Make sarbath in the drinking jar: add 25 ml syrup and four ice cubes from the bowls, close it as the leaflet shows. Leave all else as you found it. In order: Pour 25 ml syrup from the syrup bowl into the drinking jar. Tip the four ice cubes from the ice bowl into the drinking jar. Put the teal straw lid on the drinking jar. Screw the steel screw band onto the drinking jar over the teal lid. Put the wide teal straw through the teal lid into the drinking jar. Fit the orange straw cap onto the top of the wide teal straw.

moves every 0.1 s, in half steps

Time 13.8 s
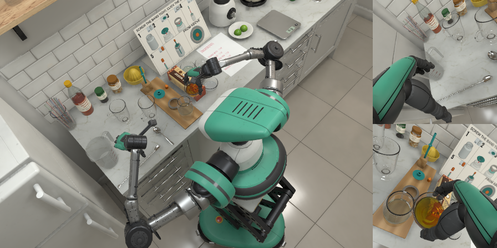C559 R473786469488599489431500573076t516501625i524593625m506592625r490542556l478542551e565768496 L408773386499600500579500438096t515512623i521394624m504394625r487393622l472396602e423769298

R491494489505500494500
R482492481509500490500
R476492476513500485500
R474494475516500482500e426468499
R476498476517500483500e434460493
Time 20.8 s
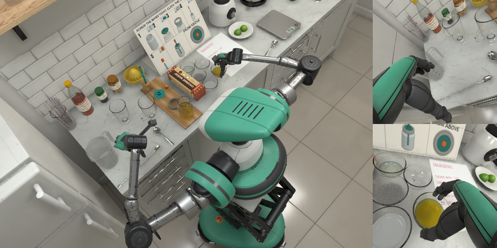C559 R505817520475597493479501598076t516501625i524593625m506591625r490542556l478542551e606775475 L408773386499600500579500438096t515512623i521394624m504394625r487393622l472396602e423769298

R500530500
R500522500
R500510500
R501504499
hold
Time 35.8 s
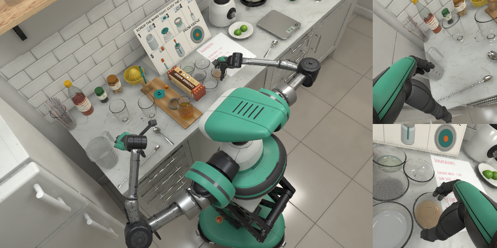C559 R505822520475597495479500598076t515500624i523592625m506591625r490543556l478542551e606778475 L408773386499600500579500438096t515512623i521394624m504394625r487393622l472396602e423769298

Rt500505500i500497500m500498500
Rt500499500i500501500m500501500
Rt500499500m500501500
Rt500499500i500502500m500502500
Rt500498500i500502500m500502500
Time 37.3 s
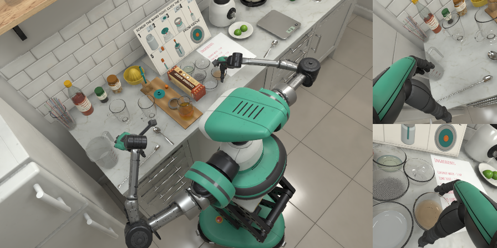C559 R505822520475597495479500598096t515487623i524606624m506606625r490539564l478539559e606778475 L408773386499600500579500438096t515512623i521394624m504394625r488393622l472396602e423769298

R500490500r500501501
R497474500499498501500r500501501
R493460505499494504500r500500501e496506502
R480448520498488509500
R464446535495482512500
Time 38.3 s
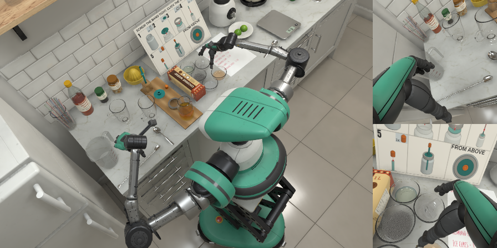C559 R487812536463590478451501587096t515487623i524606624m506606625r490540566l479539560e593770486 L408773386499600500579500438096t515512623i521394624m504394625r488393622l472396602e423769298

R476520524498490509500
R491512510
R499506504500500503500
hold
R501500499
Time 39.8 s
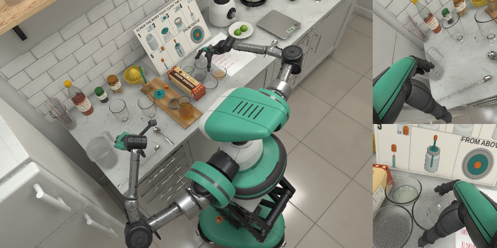C559 R483822539461589475447500585096t515487623i524606624m506606625r490540566l479539560e589770488 L408773386499600500579500438096t515512623i521394624m504394625r488393622l472396602e423769298

hold
Rt500505502i500494501m500495500
Rt500511502i500489501m500489500
Rt500511501i500488501m500488500
Rt500512500i500489500m500488500
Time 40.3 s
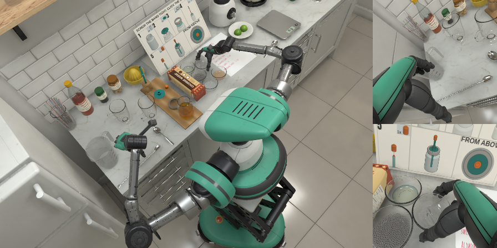C559 R483822539461589475447500585088t515495625i524597626m506599625r490540566l479539560e589770488 L408773386499600500579500438096t515512623i521394624m504394625r487393622l472396602e423769298

Ri500501500m501500500
Rt501508502i500497501m500498500r500501499l500500499
Rt501518502i499491501m500493499r500500497l500500497
Rt502525501i499483501m499485499l501500497
Rt501526500m500487499r500500497
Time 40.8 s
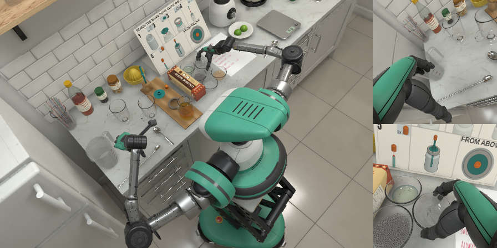C559 R483822539461589475447500585077t515501625i524594626m506593625r490540563l479539557e589770488 L408773386499600500579500438096t515512623i521394624m504394625r487393622l472396602e423769298

Rt502528499i499482500m500485499r500500497l501501498
Rm500486499l501500498
Rr500500497l500500498
Rr500500497l500500498
hold
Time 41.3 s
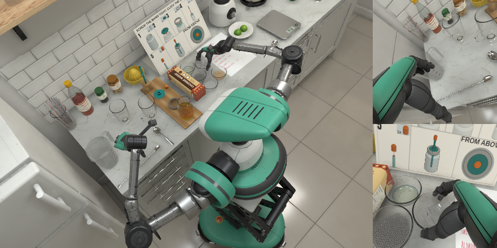C559 R483822539461589475447500585076t515501625i524593625m506592625r491540559l479540554e589770488 L408773386499600500579500438096t515512623i521394624m504394625r488393622l472396602e423769298

R500498500r499501498l500501498
R500494500
R500488500
R500478500r500501499l500501498
R501470499
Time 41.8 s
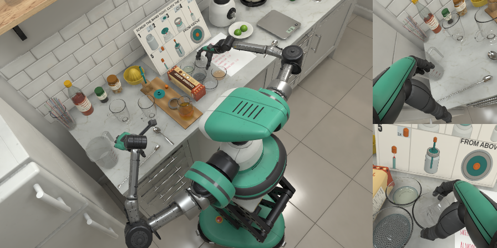C559 R483820539461588475447500585076t515501625i524593625m506592625r490541557l478541552e589770488 L408773386499600500579500438096t515512623i521394624m504394625r488393622l472396602e423769298

R500460497
R498450490m500488499r500501499
R494444476500496500500
R492442458501492499500
R489444443501490499500
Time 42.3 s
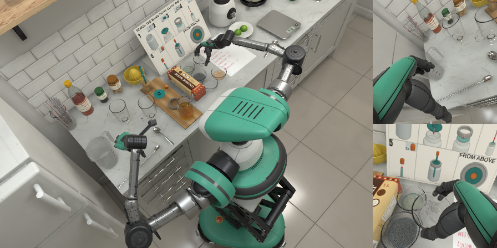C559 R482807534462589475445500583075t515502625i524593625m506591625r490542556l478542551e591769487 L408773386499600500579500438096t515512623i521394624m504394625r488393622l472396602e423769298

R487448424503488497500
R483452408503484497500
R478456395503482497500
R478462387503482497500
R476466382503482497500
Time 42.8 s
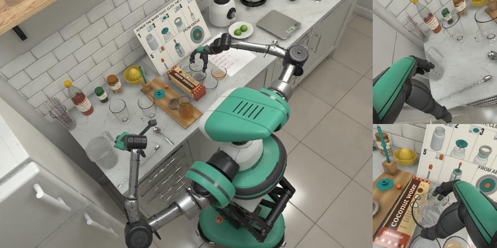C559 R477795509467590473434499575075t515502625i524593625m506591625r490542556l478542551e592768486 L408773386499600500579500438096t515512623i521394624m504394625r488393622l472396602e423769298

R477468381501480496500
R478472387501480496500
R479474394503482497500e477472511 Le499500499
R482478406503486497500e476470508
R486480426501488499500e476474508
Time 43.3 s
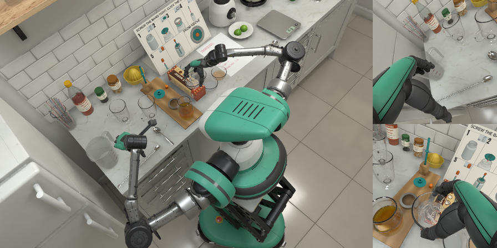C559 R472788480474592471423499564075t515502625i524593625m506591625r490542556l478542551e587763489 L408773386499600500579500438096t515512623i521394624m504394625r488393622l472396602e423769298

R490488445500490497500e479484508
R492488464e485484505
R497494479500496500500
R499496492
hold
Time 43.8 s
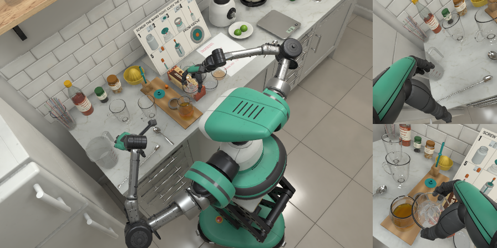C559 R471786471477593470420499560075t515502625i524593625m506591625r490542556l478542551e584760490 L408773386499600500579500438096t515512623i521394624m504394625r488393622l472396602e423769298

hold
hold
R499498499504500496500
R498498496509500492500
R495496493518500486500
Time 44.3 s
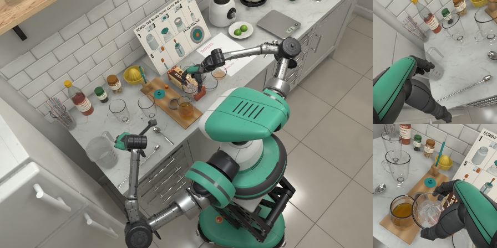C559 R470786471480594473420500560075t515502625i524593625m506591625r490542556l478542551e582758490 L408773386499600500579500438096t515512623i521394624m504394625r488393622l472396602e423769298

R494496489524500482500
R491496486530500478500
R491496486531500477500e441444501
R491496489533500475500
R491496489533502475500
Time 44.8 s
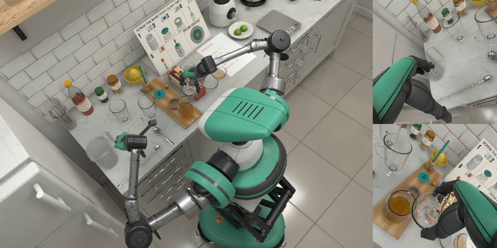C559 R469786470499600498420500560075t515502625i524593625m506591625r490542556l478542551e567746491 L408774386499600500579500438096t515512623i521394624m504394625r488393622l472396602e423770298

R491496486531500477500
R492496488531500477500
R492496488531500477500
R494496489530500478500
R494498489527500481500e446460473
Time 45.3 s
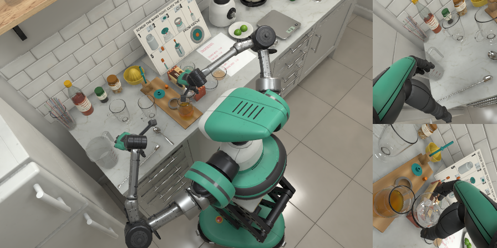C559 R468785468520594526420500560075t515502625i524593625m506591625r490542556l478542551e550734487 L408773386499600500579500438096t515512623i521394624m504394625r488393622l472396602e423770298

R494498489523500483500e452466473
R494496492522500485500e456472474
R494500492520500486500
R494498492519500488500
R494500492518500486500
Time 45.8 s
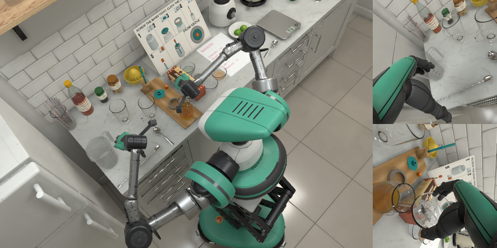C559 R466784466533584544420500560075t515502625i524593625m506591625r490542556l478542551e538727481 L408773386499600500579500438096t515512623i521394624m504394625r487393622l472396602e423770298

R497500492518500486500
R497500492516500488500
R494500492516500488500e470476465
R494500492516500488500e472468456
R494500492518500489500e472474459
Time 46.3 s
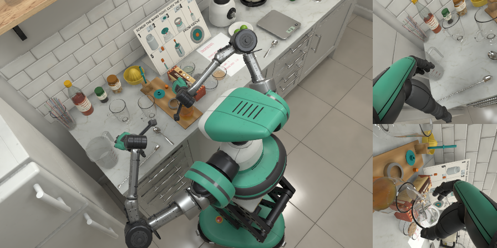C559 R465784465542571556420500560075t515502625i524593625m506591625r490542556l478542551e529721472 L408773386499600500579500438096t515512623i521394624m504394625r488393622l472396602e423770298

R497500492518500489500
R497502492516500488500t501527499i497483500m501488499r500501500
R494502492516500488500e469486462
R494504492516500488500e473478452
R494502492516498488500e473484455
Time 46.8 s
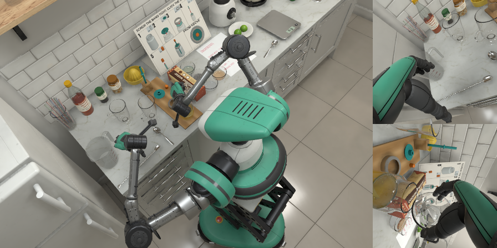C559 R464784463549557566420500560075t515502625i523593625m506591625r490543556l478542551e521717462 L408773386499600500579500438096t515512623i521394624m504394625r487393622l472396602e423770298

R495502490516500488500
R497502492516500488500
R495502493516500488500
R494502492519500488500
R494504492520500486500
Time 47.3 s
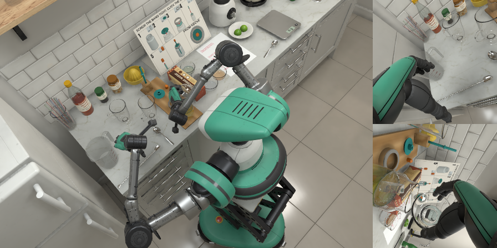C559 R463784461555540574420500560075t515502625i523593625m506591625r490543556l478542551e513717454 L408773386499600500579500438096t515512623i521394624m504394625r488393622l472396602e423770298

R494504492519500485500e465518479
R495504493516500488500e470522492
R497504495512500492500e477520499
R500502497507500495500
hold
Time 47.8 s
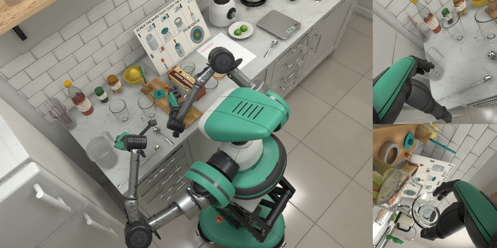C559 R462785460558525578420500560075t515502625i523593625m506591625r490543556l478542551e506722451 L408774386499600500579500438096t515512623i521394624m504394625r487393622l472396602e423770298

hold
hold
hold
hold
hold
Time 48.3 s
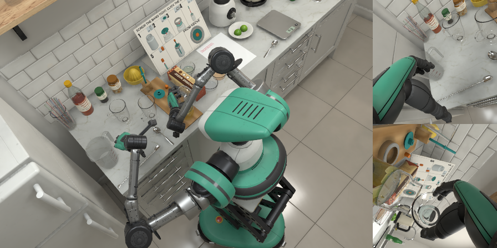C559 R462785460558524578420500560075t515502625i523593625m506591625r490543556l478542551e506722451 L408773386499600500579500438096t515512623i521394624m504394625r488393622l472396602e423770298

hold
hold
hold
R501498501499500501500
R502496504493500505500e514486496
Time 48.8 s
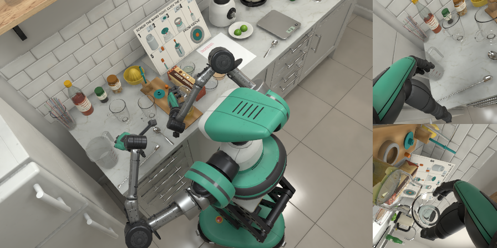C559 R462785460558524578420500560075t515502625i523593625m506591625r490543556l478542551e506722451 L408773386499600500579500438096t515512623i521394624m504394625r487393622l472396602e423770298

R505492507488500508500e527474497
R508490509484498512500t500527499i499484501e535476512
R511488512478498515500
R512488516473500519500
R515488519470500522500
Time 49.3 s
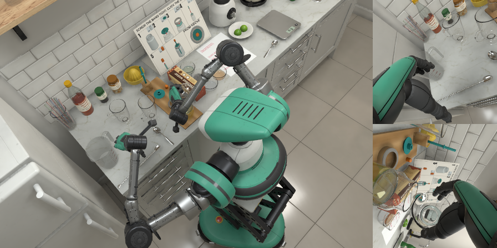C559 R464783462553544572420500559075t515502625i524593625m506591625r490543556l478542551e516716457 L408773386499600500579500438096t515512623i521394624m504394625r488393622l472396602e423769298

R514490520469500523500
R514492520469500523500
R515496522469500523500
R516500530467502525500e572528567
R518504543469504526500
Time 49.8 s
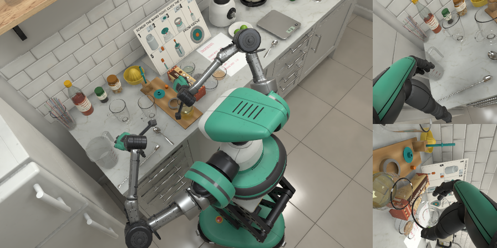C559 R467783468541573555420500560075t515502625i524593625m506591625r490543556l478542551e535719472 L408773386499600500579500438096t515512623i521394624m504394625r488393622l472396602e423769298

R522512562468506530500
R523516579466508532500
R526522598464512535500
R528528613464514538500
R530530620465516539500
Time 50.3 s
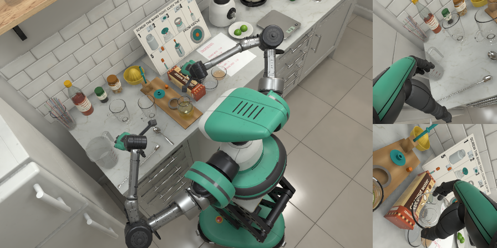C559 R472789489518595525426496567075t514502625i524593626m506591625r490543556l478542551e563738489 L408773386499600500579500438096t515512623i521394624m504394625r488393622l472396602e423770298

R530532623465516539500e605620521
R532536624465516539500
R532540624465516539500
R530542620465516539500
R528548613467516537500
